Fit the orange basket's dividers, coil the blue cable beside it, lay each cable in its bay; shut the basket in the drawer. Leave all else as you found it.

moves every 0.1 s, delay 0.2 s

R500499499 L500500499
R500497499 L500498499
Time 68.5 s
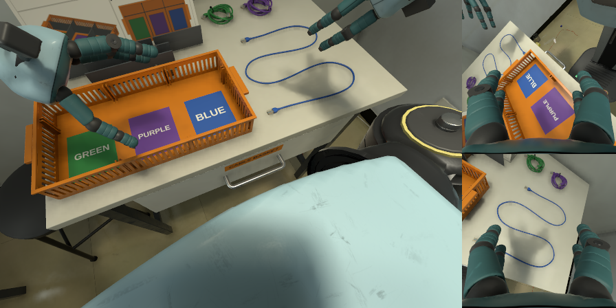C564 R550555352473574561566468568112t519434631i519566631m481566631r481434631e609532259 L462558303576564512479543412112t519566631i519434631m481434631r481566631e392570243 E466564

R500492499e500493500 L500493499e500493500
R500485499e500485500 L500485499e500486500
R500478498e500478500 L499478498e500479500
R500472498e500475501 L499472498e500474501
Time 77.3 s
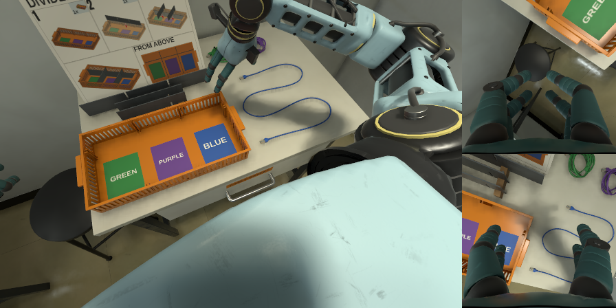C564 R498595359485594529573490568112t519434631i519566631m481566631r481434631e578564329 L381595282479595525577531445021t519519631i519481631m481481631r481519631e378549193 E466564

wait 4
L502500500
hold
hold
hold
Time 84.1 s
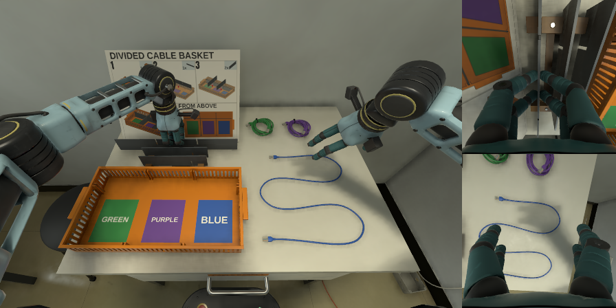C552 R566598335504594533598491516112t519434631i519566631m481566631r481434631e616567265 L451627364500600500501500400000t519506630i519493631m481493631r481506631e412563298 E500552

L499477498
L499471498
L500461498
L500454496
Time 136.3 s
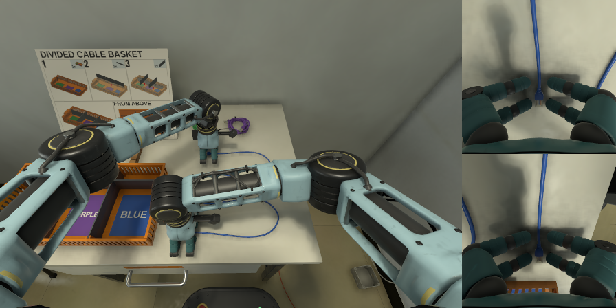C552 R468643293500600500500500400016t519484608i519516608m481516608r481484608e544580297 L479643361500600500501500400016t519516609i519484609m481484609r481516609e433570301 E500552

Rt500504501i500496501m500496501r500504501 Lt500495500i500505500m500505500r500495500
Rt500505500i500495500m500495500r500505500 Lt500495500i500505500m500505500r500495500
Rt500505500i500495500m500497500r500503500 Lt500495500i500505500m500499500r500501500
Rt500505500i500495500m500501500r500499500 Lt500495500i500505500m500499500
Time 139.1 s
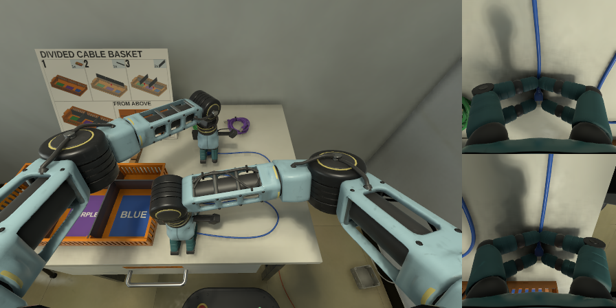C552 R468643293500600500500500400000t519494609i519508609m481511608r481489608e544580297 L479643361500600500501500400000t519506609i519492609m481489608r481511608e433571301 E500552

R526492502500526500500 L501492501500489499500
R537493503500536500500 L501492501500485500500
R545496504500543500500 L501495501500481500500i500505497
R548498506500547500500 L501497500500478500500i500506497m500503498r500497498
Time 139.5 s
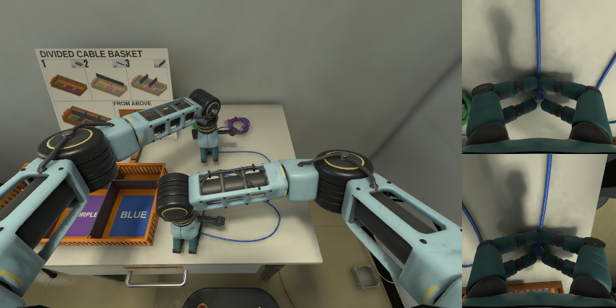C552 R474641293500600500480500402000t519494609i519508609m481511609r481489608e552581298 L479641361501600500510500400000t519506609i519492609m481490608r481510608e433570301 E500552

R550499510500548499500e548505493 L501499499500474500500t500496497i500506496
R550500514499549499500e548502491 L502499497500469500500i500507495m500504497r500496497
R551500520499547499500 L503499494500464500500t500495497i500508495m500505497r500495497
R550500526500544499500 L505499491500459500500t500495496i500508494r500494496
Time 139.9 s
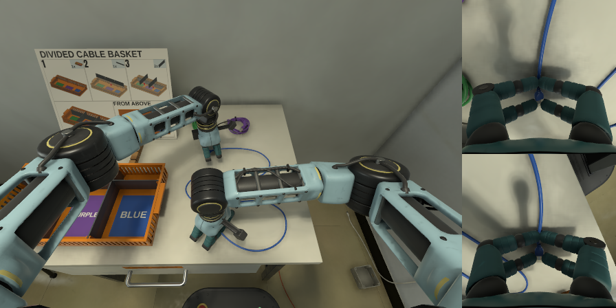C552 R491640296499600501430500429000t519494609i519508609m481511609r481489608e569583295 L479640361500600500538500407000t519506609i519492609m481490608r481510608e433570301 E500552

R548500531500539499500 L506500488500456500500t500494496i500509494m500506496
R544500535500534499500 L507500485500454500500i500509493m500507495r500493495
R539499538500529500500 L507500484500453500500t500493495i500510493
R535499540500525500500 L506499483500452500500i500510492m500508494r500492494
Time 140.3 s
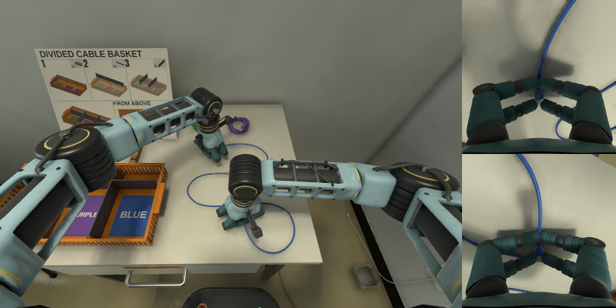C552 R510640308500600500402500479000t519494609i519508609m481511609r481489608e584582290 L482640358500600500582500443000t519506609i519493609m481490608r481510608e431571301 E500552

R531500541500522499500 L507499482500452500500i500511492
R529500541501519499500 L508499481500452500500t500492494i500511491m500509493r500491493
R527500541501516499500 L507500480500452500500i500512491m500510493r500490493
R525499542501515500500 L507500480499452500500
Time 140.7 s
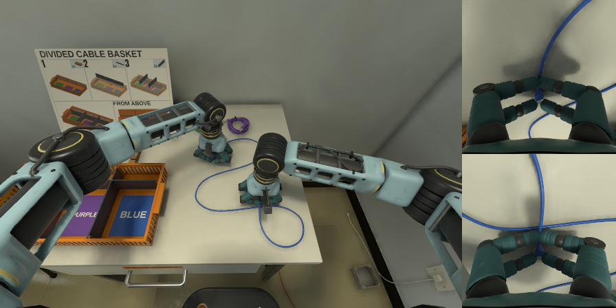C552 R520640321500600499400500505000t519494609i519508609m481511609r481489608e590580288 L484640352500600501600500492000t519506609i519493609m481490608r481510608e428572300 E500552

R522499541501514500500 L507499480499452500500
R521499540501515500500 L507499481500452500500
R519499539501515500500 L507500480500452500500
R519499539501516499500 L507500480500452500500
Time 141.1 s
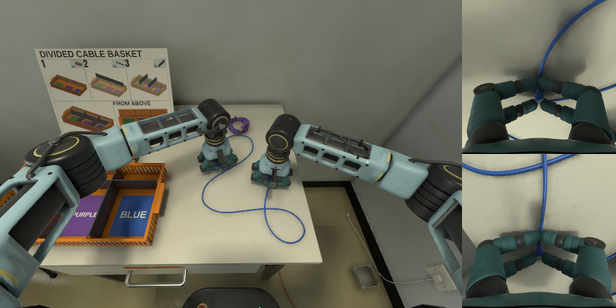C552 R530640338500600499404500526000t519494609i519508609m481511609r481489608e589579289 L487640345500600501583500555000t519506609i519493609m481490608r481509608e426574299 E500552

R517499538501516499500 L507499481499452499500
R517499537501516499500 L506500481499452500500
R514499534501517500500 L505500483500452500500e500512495
R511499529501519500500 L504500484500452500500
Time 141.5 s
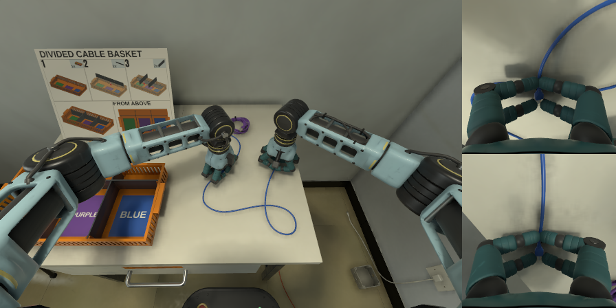C552 R536640350500600499410500543000t519494609i519508609m481511609r481489608e585577293 L489640339500600500545500590000t519506609i519493609m481490608r481509608e425577298 E500552

R507499523501522500500 L503499487500451500500
R504499517501526499500 L501499489500452500500
R502500512501531499500e487496507 L500499491500452500500
R501499509501536499500 L499500492500452500500
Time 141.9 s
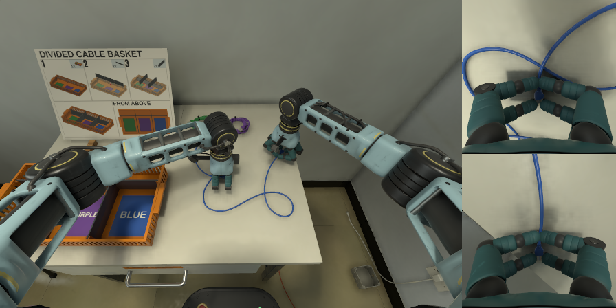C552 R541640361500600499426501567000t519494609i519508609m481511609r481489608e579577295 L491640333500600500479499598000t519506609i519494609m481490608r481509608e424581296 E500552

R500499504501541500500 L499500495499454500500
R497499497501545500500 L498500498499459500500
R493499488501547500500 L495500502500464500500
R488499479501547500500 L493500506500469500500
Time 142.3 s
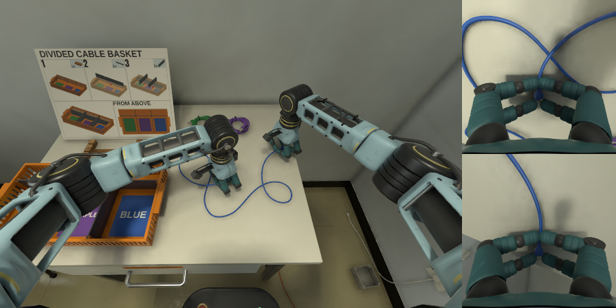C552 R541640363500600499466501594000t519494609i519508609m481511609r481489608e577576296 L490640332499600500430500571000t519506609i519494609m481490608r481509608e424584294 E500552

R485500472500547500500 L491500509500474500500
R484499468500548500500 L491499510500477500500
R484499466500548500500e510511490 L490499511501479500500
R483499465500548500500e509511490 L490499511501480500500
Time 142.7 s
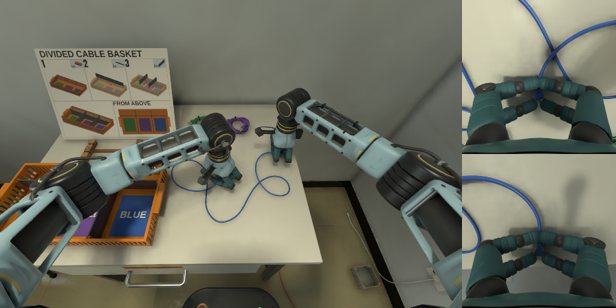C552 R537640356500600500517500599000t519494609i519508609m481511608r481489608e581581293 L488640334500600499411500545000t519506609i519494609m481490608r481509608e423585294 E500552

R482500463499548500500e507512489 L490499512501482500500
R481500460499548501500 L489500514500484500500
R483500463499544501500 L490500513500487500500
R485500469499536500500 L492499511500490500500
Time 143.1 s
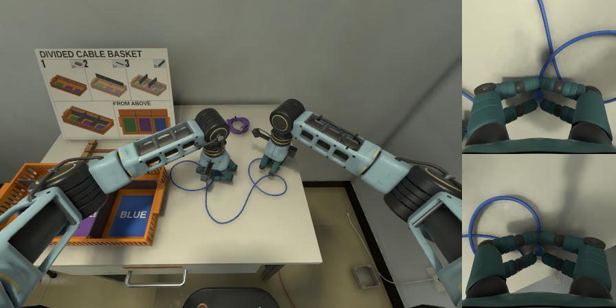C552 R530640342500600501575499567000t519494609i519508609m481511608r481489608e585585288 L484640339500600500402500520000t519506609i519494609m481490608r481509608e423585293 E500552

R489500478499525500500r500503498 L495499507501494500500
Rt500504497i500494496m500497499r500504498 L497499504501497500500
Ri500493495m500496498
Rt500505497r500505497
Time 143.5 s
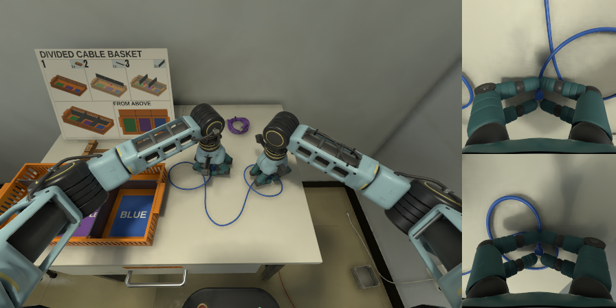C552 R526640334500600500593500538000t519494609i519508609m481510607r481490608e585589285 L482640343500600499401500511000t519506609i519494609m481490608r481509608e423584294 E500552

Rt500505496i500492494m500495497r500506496
R500499499t500506496i500491494
Ri500491493m500494496r500507495
Rt500506495i500490493m500493496r500508495
Rt500507495i500489492m500493495r500508494
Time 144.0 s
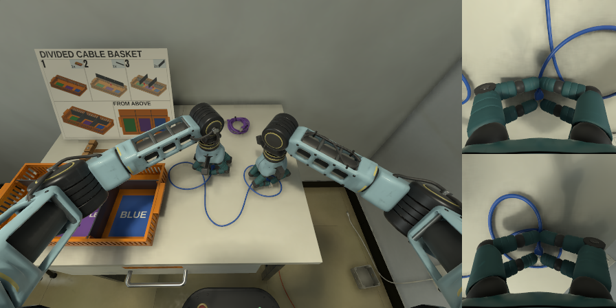C552 R526640333500600500593500537000t519495609i519508609m481509607r481490608e585589285 L482640343500600500401500511000t519506609i519494609m481490608r481509608e423584294 E500552

R500499499500499500500m500492495r500509494 L499500498500499500500
R499499498500493500500t500508494i500488491m500492494r500510493 L496499494500497500500
R498499498500485500500m500491494 L493499489500496500500
R496499496500475500500i500487490m500491493r500511491 L489499483500494500500
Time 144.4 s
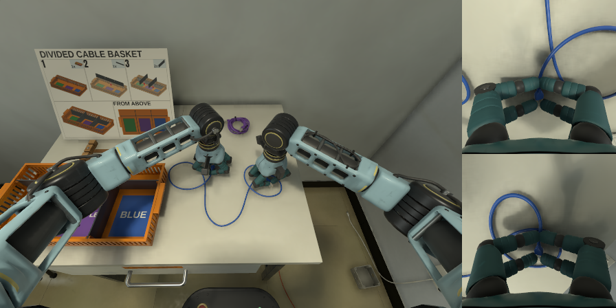C552 R526640333500600500592500539000t519495609i519507609m481509607r481490609e585589285 L481640342500600500400500509000t519506609i519494609m481490608r481509608e423585293 E500552

R495499494500468500500 L487499478500493500500
R494499492500464500500 L486499476500493499500
R494500491500463500500e502493504 L487500475499493499500
R493499489500463500500e503493504 L489500475499493500500
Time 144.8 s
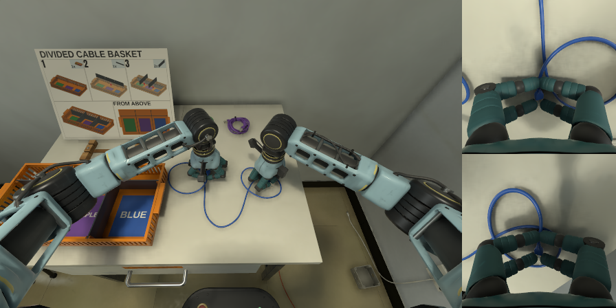C552 R524640331500600500569500573000t519495609i519507609m481509607r481490609e585588286 L477640335500600501400500501000t519506609i519494609m481490608r481509608e416586290 E500552

R493500486500463500500e503494503 L490500474499494500500
R492500481500463500500 L491499474500494500500
R491499477500463500500 L491499474499495500500
R490499474500463500500 L492500474499495500500
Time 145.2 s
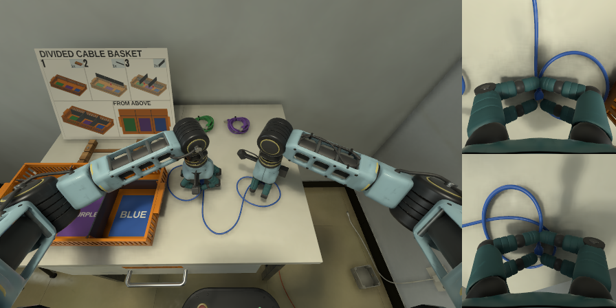C552 R521640326500600500528500596000t519495609i519507609m481509607r481490609e587586287 L473640326501600501400501493000t519506609i519494609m481490608r481509608e409588286 E500552

R491500473499465500500 L493500474499496501500
R492500476499470500500 L494500478500496501500
R494500480499477500500 L496500483
R496499488500486500500 L498500490
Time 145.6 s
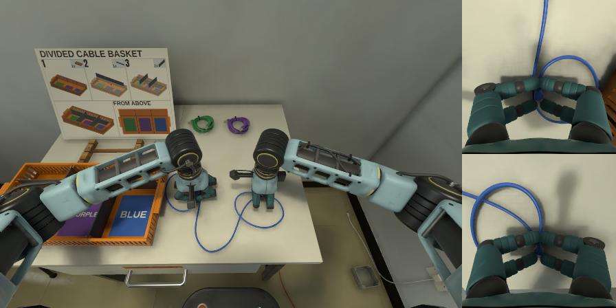C552 R518640318500600500491500600000t519495609i519507609m481509607r481490609e588585287 L471640318500600500401500488000t519506609i519494609m481490608r481509608e404589282 E500552

hold
R500499498 L500499498499500500500
hold
hold
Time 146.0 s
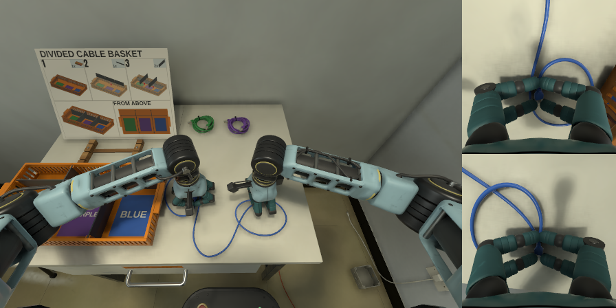C552 R517640316500600500479500598000t519495609i519507609m481509607r481490609e588585287 L471640316500600500401500487000t519506609i519494609m481490608r481509608e403589281 E500552

hold
R500498498500493500500
R500497497500485500500 L501499499500501500500
R500495494500477500500 L502499499500502500500
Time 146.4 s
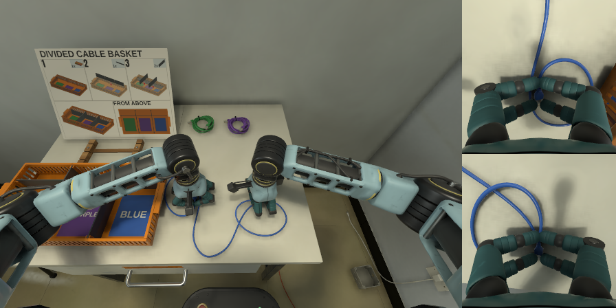C552 R517640315500600500477500597000t519495609i519507609m481509607r481490609e588585287 L471640316500600500401500487000t519506609i519494609m481490608r481509608e403589281 E500552

R500494491500471500500 L503499499500503500500
R499494485499469500500 L502499498501504500500
R498495480499472501500 L502499496500504499500
R497498474498487502500e506498497 L500499491
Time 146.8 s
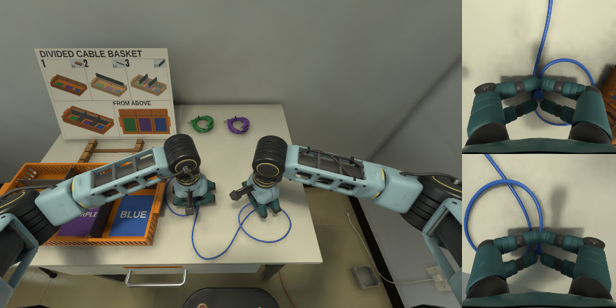C552 R517638312500600500443500582000t519495609i519507609m481509607r481490609e589583287 L471640316500600500400500491000t519506609i519494609m481490608r481509608e403589281 E500552

R497501470498503503500 L499499487498501500500
R496505469497519503500 L498500483497499500500
R495506472497527504500 L497501481497499500500
R496506479498526504500 L497501484497499500500
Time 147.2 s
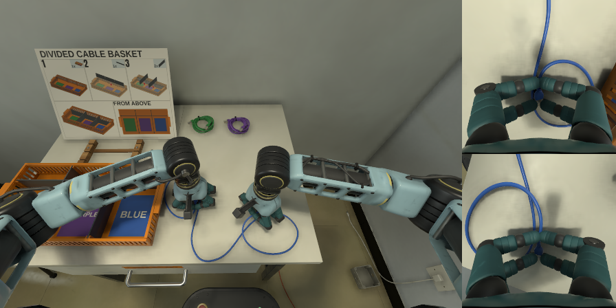C552 R516639302496600498448500585000t519495609i519507609m481509607r481490609e592584285 L471640311501600498400500492000t519506609i519494609m481490608r481509608e402590280 E500552

R497504485498521503500 L498500488498499500500
R499502492499513502500 L499500493
R500501496
L500500499499500500500
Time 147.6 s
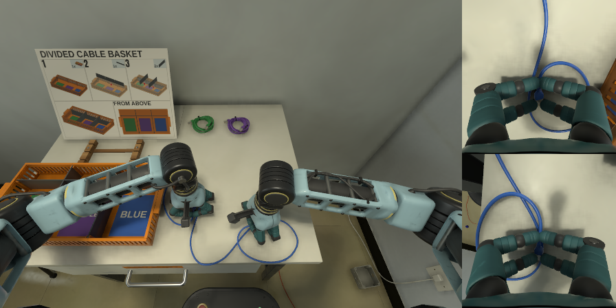C552 R515640297492600497469500595000t519495609i519507609m481509607r481490609e593587281 L470640307501600496400500491000t519506609i519494609m481490608r481509608e401590278 E500552

hold
hold
hold
R500498495501511496500 L498499496500498500500
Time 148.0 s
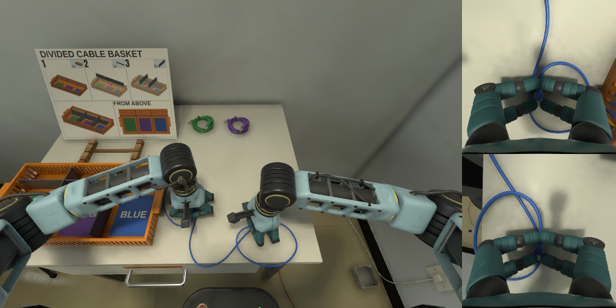C552 R515640297492600497470500595000t519495609i519507609m481509607r481490609e594588281 L470640307501600495400500491000t519506609i519494609m481490608r481509608e401590278 E500552

R500496491501522493500 L497499494500497500500
R499497488501530493500 L496499492500496500500
R499498487500532495500m500491494 L496499492500496500500
R500500486500533497500 L497500492500496500500
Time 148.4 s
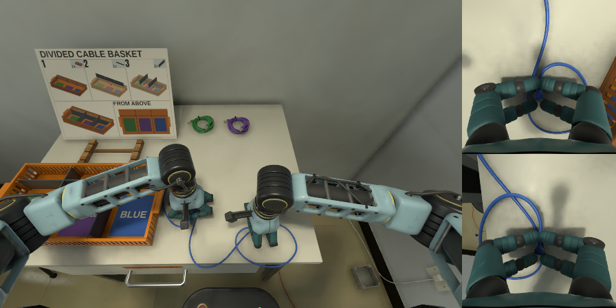C552 R515639294498600499496501600000t519495609i519507609m481509607r481490609e591590281 L469640306501600495401500487000t519506609i519494609m481490608r481509608e400590277 E500552

R500501486500531498500e498508495 L497500492
R500501490500522499500 L498500494500498500500
hold
hold
